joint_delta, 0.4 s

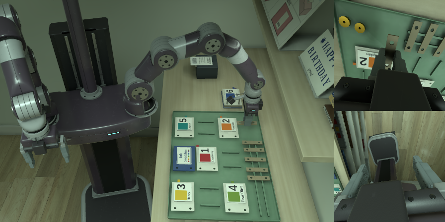R joints -13 -2 4 123 0 55 13, 327 -123 309, 0 0 -100, 0 -100 0, 94. L joints 86 38 25 81 1 37 -10, 91 631 87, 1 -1 -100, 97 -22 1, 19. Torso joints 718. Base. Camera 1040 132 1122, -72 12 -69, 18 98 -3

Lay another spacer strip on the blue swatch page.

R500500500500499500500500 L629540477449487535386497 B500500500
